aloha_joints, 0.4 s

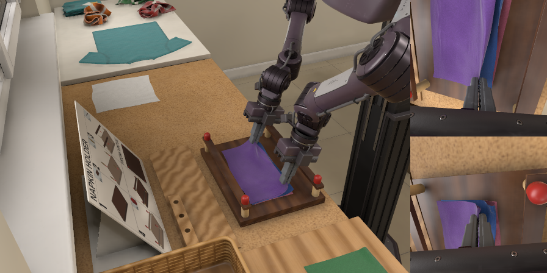R joints -7 25 -54 101 19 -66 129, 329 -68 64, 31 -1 -95, -95 -1 -31, 2. L joints 62 36 -126 106 -29 -50 53, 324 135 64, 31 -1 -95, -95 -1 -31, 2. Torso joints 917. Base. Camera 751 871 814, -22 -78 -58, -95 30 -5
[1.082, 0.629, -2.198, 1.846, -0.498, -0.865, 0.930, 0.02, -0.124, 0.429, -0.950, 1.767, 0.339, -1.159, 2.257, 0.02, 0.917, 0.000, 0.000, 0.000]

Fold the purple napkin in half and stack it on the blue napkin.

[1.025, 0.634, -2.222, 1.842, -0.364, -0.933, 0.836, 0.00, -0.113, 0.464, -1.039, 1.751, 0.420, -1.100, 2.266, 0.00, 0.917, 0.000, 0.000, 0.000]
